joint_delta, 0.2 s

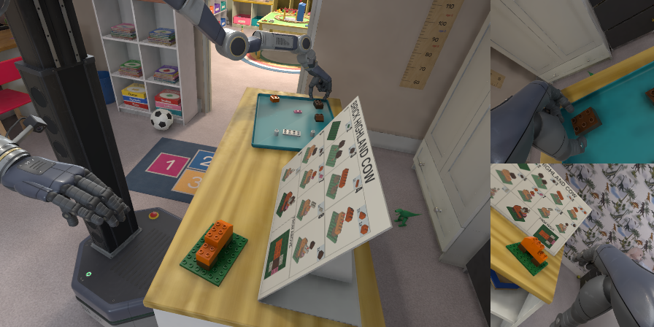R joints 107 87 -147 125 -76 -22 130, 345 -276 927, 43 8 -90, 85 30 43, 96, tips 15 -12 123, 21 106 124, 4 106 125, -13 107 122, -28 104 102. L joints 56 54 6 27 16 -49 -35, 474 706 826, 0 0 -100, -85 -53 0, 27, tips 15 -18 124, 14 -76 125, 6 -43 74, -10 -40 66, -21 -39 60. Torso joints 629. Base. Camera 717 -455 1311, -35 71 -61, 88 48 6

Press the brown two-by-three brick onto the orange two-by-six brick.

Ri500500500r500500500 L502508504457507533484495t500496500i500505500m500500500r500500500l500500500
